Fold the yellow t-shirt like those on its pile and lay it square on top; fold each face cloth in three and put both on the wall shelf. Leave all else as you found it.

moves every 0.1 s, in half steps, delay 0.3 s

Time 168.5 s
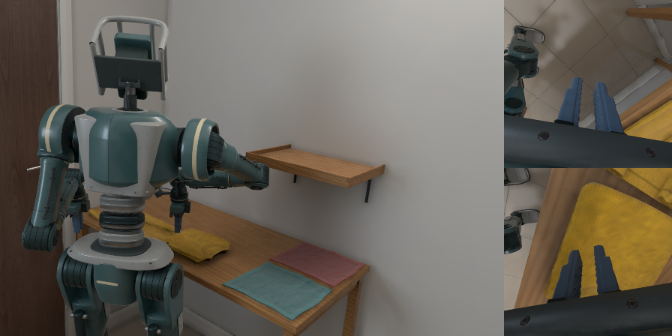C514 R441666635500599513502487599017e512597608 L352665614501599516503484599016e356636535

hold
R500498503500504500520 L504498502500504500520
R499496506500508500500 L508496504500508500500
R499494508500512500500 L512494506498512501500
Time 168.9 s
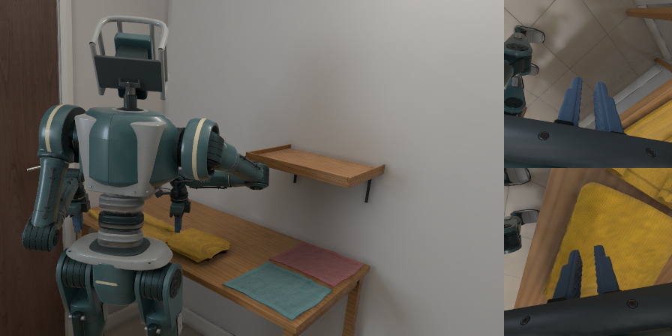C514 R441666635500599513502487599017e512597608 L352665614501599516503484599016e356636535

R498494511498516501500 L514494509500516503500
R498492514498522501500 L518492511500522503500
R499488518498526501500 L522490513498526501500
R497486522500530503500 L529486516498530501500
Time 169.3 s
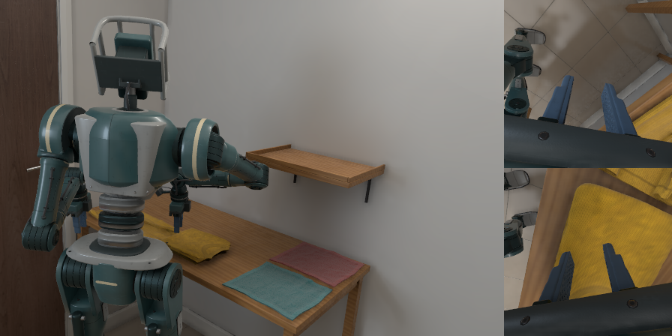C514 R441665636501599512509488599037e512597608 L354664615501599515509485598036e355636536

R496484525500534503500 L532486516498532501500
R498484524498534501500 L530484517500534503500
R498484524498534501500 L532484519498536504500
R496484525498536501500 L533486521498536504500e471508549
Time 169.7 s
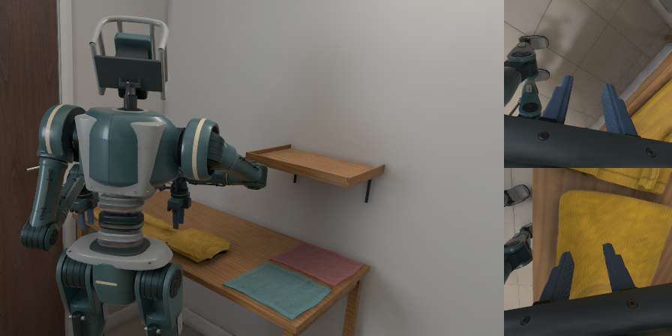C514 R440663640502599511528489595037e511597609 L359662618503599514529485595036e352638541

R496484525498536501500 L534486519498536501500e434500559
R496484525500536503500 L533484518498536501500e402490573
R495484524500536503500 L530484517498536501500e404482582
R495484524498534501500 L530486517498534501500e426478582
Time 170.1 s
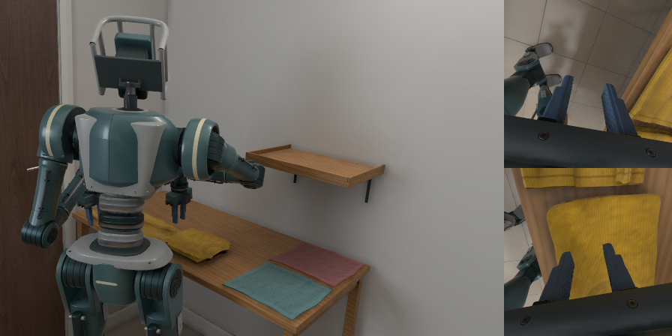C514 R440659645503599510552490585037e508597610 L366659622504599513552487584036e348640550

R496484525498534501500 L533486518497534502500e445478581
R496484525498534501500 L533484518498534504500e463478577
R498484524500536503500 L532484519500536503500e475478573
R498484524500536503500 L532486519498536501500e482478570
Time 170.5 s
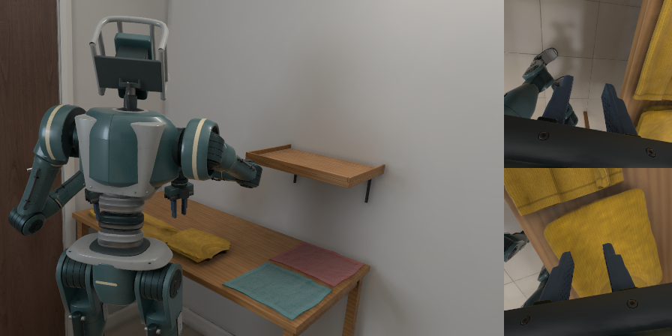C514 R439656651504600508574492566037e504597613 L374655626505599510575490566036e327636571

R496484525498536501500 L532486519498534501500e490480567
R496484525498534501500 L530484517498534501500e496478565
R496484525498534501500 L530484517497536502500e501480562
R495484524500536503500 L532484519497536502500e507480560
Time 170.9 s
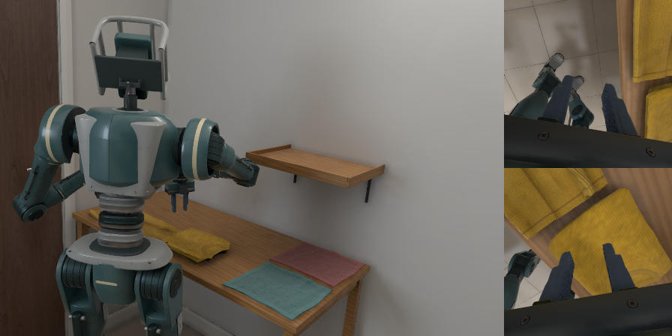C514 R438653655504600506588494548037e502597614 L380652630505600508588492547036e324632583

R495484524500536503500 L532484519500534503500e512480556
R496484525498534501500 L532484519500534503500e514480552
R496484525498534501500 L532484519498536501500e515478551
R496484525498536501500 L533486518498536501500e514474552
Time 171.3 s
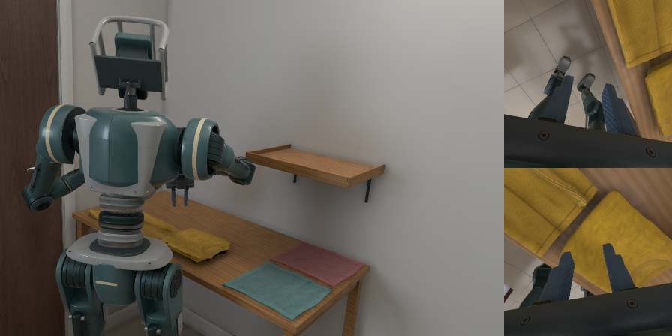C514 R438649661503600504597496523037e499596616 L386649634505600506597494523036e324628596

R495484524498536501500 L533486518498536501500e513468555
R496484525500536503500 L532484519500534503500e513464555
R496484525501534502500 L532484519498534504500e514462552
R496484525501534502500 L532484519497536502500e515460551
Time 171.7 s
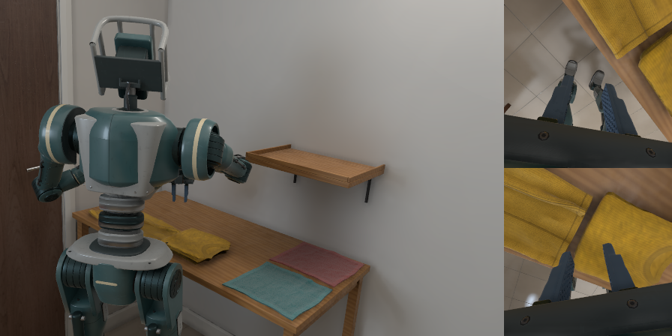C514 R437646666503600502600497497037e495595617 L393646637504600504600496497036e327623607

R496484525498536501500 L532484519498536501500e516460548
R495486524497536502500 L532484519498534501500e516460545
R495484524498534501500 L532484519498534501500e519458543
R495484521500530503500 L528486517500532503500e517458537
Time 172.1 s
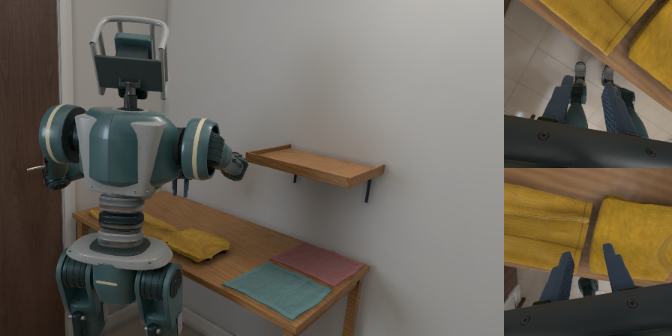C514 R436643671502600502596498472037e492594619 L400642641502600502596498472036e331615618

R497486520500528503500 L524488515500528503500e515458534
R498490517498524501500 L520490513498522501500e513464528
R498492514500520500500 L517492510498518501500e511474522
R498494511500514500500 L513494508500514500500e509478516
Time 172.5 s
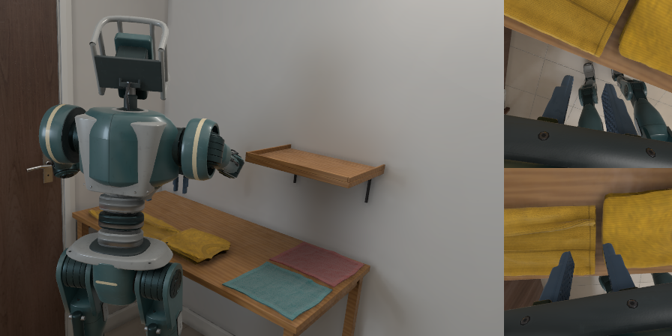C514 R435639676501600500587500450037e488592621 L406639645501600501586500450036e335606627

R498494507500510500500 L509496506500510500500e506482511
L504498502
L501500502500502500500
hold
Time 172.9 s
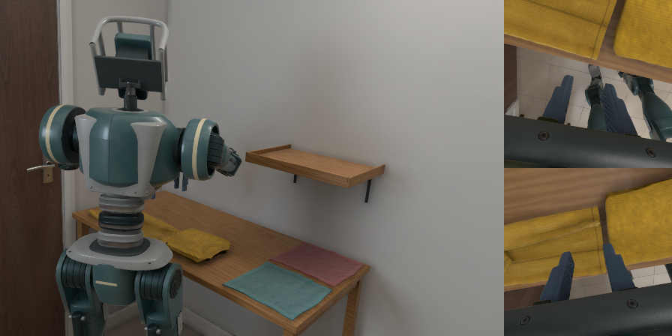C514 R435638678500600500579500439037e485591622 L409638647500600500579500439036e337600632

L500500500
R501502502
R501508502e502510499 L500506500e500506500
R500520500e502522499 L500520500e500518500
R499534498e502536499 L500534500e500534500
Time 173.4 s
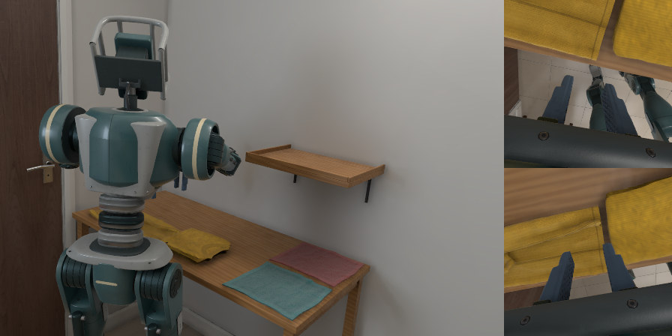C514 R435637678500600500578500438037e485590622 L410637647500600500578500438036e337599633

R500546500e502544499 L500546500e500544500
R500554500e500550497 L500554500e499550498
R500552500e500550497 L500554500e499548498
R500548500e502548499 L500548500e499546498
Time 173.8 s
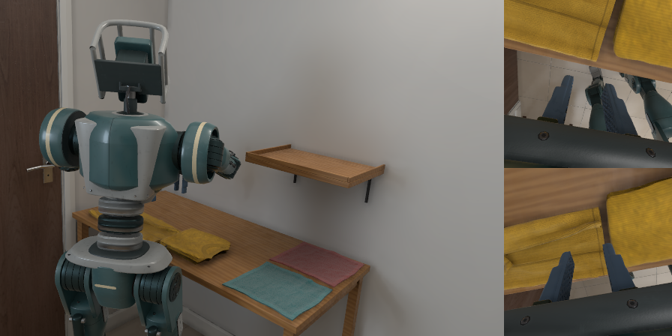C514 R435642678500600500578500438037e484594622 L410642647500600500578500438036e337603633

R500548500e502546499 L500546500e500546500
R500546500e502546499 L500544500e500546500
R500544500e500546500 L500544500e500546500
R500546500e500546500 L500546500e500546500
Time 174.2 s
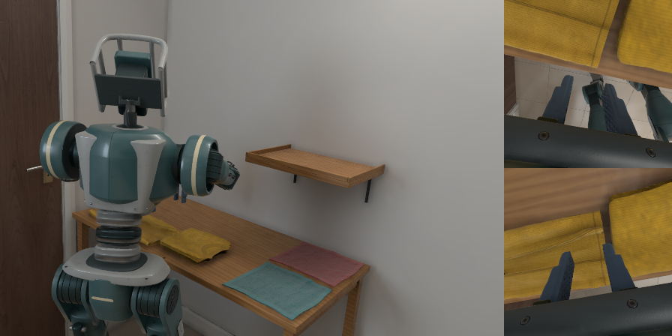C514 R435654678500600500578500438037e484607622 L410654647500600500578500438036e337615632

R500544500e500544500 L500544500e500544500
R500542500e502542499 L500542500e500542500
R500538500e502542499 L500538500e500542500
R500532500e501540502 L500532500e501538502
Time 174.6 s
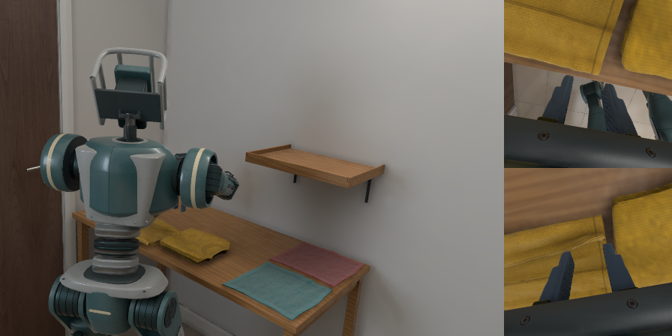C514 R435662678500600500578500438037e484614622 L410662647500600500578500438036e337623632

R500518500e501526502 L500518500e502526503
hold
hold
hold
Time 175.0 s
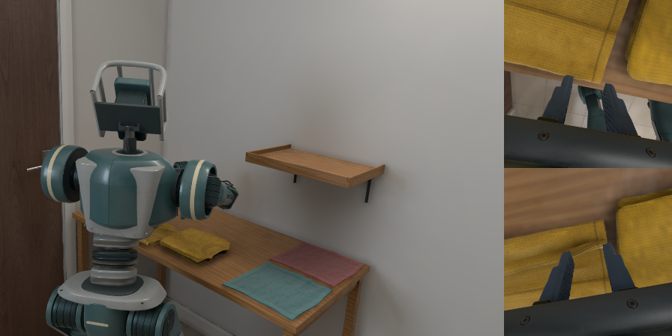C514 R435671678500600500578500438037e484623622 L410671647500600500578500438036e337631633

hold
hold
R500508500 L500508500
R500514500 L500516500e494492502
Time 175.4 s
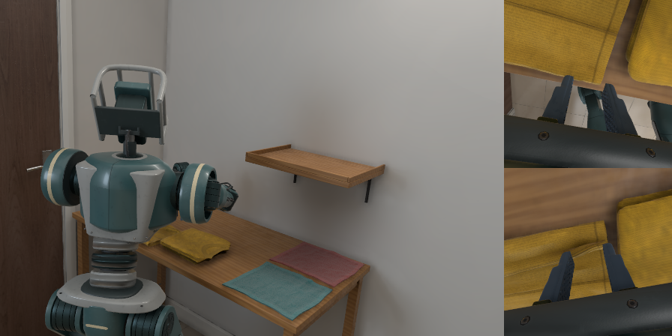C514 R435671678500600500578500438037e485624622 L410671647500600500578500438036e337633633

R500524503 L500524500e492486503
R500530503 L498528501e493494500
R500534503 L500532500e496506495
R500532503501500502500 L500534500
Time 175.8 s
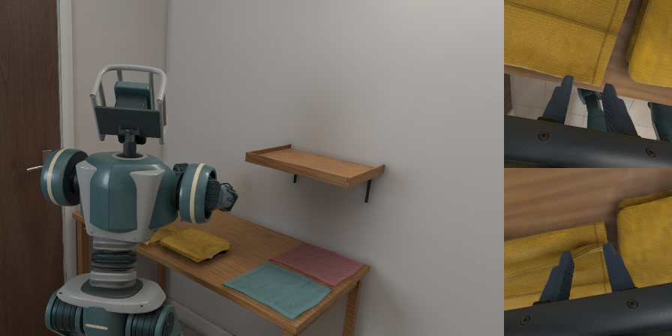C514 R435673678500600500578500438037e484625622 L410673647500600500578500438036e337632633

R500532503 L500532500
R501532502 L500532500
R500526500 L500526500
R500518500 L500518500
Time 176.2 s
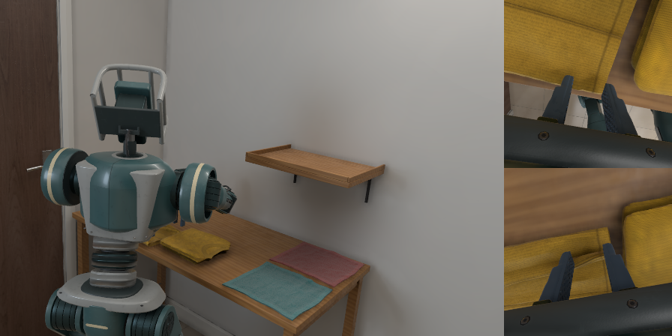C514 R435679679500600500578500438037e483627621 L410679647500600500578500438036e336632632

R500510500 L500510500
hold
hold
hold
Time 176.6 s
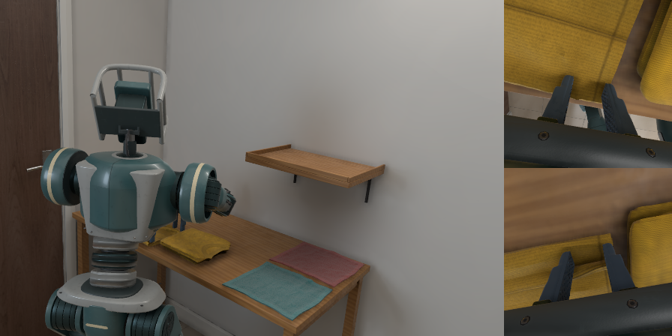C514 R435685679500600500579500438037e483629620 L410685647500600500578500438036e336635631

R500502500
R500504500 L500504500
R500506500 L500506500
R500508500 L500508500
R500508500 L500506500
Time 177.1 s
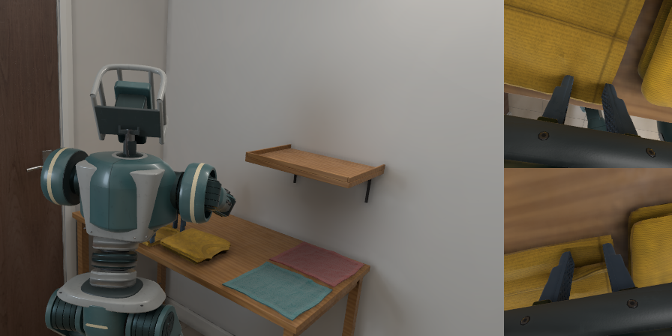C514 R435685679500600500579500438037e483629620 L410685647500600500578500438036e336635631

R500508500 L500506500
R498506501 L500506500
R498506501 L500508500
R500508500 L500508500
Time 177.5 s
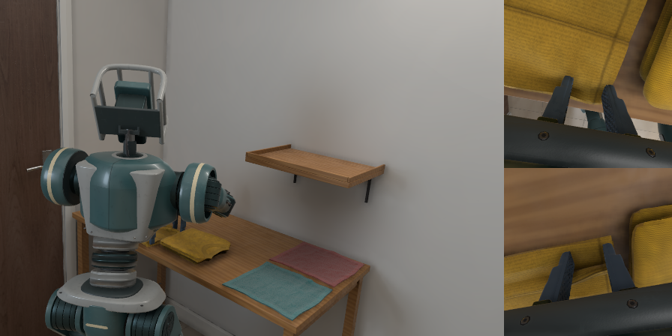C514 R435687679500600500579500438037e482630620 L410686647500600500578500438036e336635631

R500508500
R500508500
R500508500 L498506501
R500508500500500500495 L498506501498500501496
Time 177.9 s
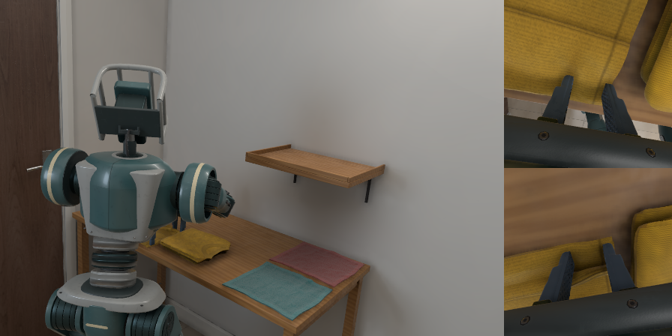C514 R435688679500600500579500438037e482630620 L410687647500600500578500438036e336636631

R498508501
R497506502500500500491 L497506502500500500494
L495506504
R497508502500500500497 L495506504500500500496
